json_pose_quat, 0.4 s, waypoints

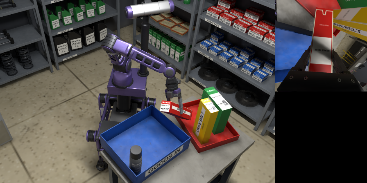R 404 369 210, 35 25 -90, 43 81 40, 60. Camera 1466 238 1306, -74 -6 -67, -11 99 2
{"arm": {"position": [0.404, 0.369, 0.210], "rotation": [0.142, 0.252, 0.942, 0.172], "gripper": 0.060}}

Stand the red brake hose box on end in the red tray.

{"arm": {"position": [0.336, 0.433, 0.201], "rotation": [0.265, 0.011, 0.950, 0.164], "gripper": 0.049}}
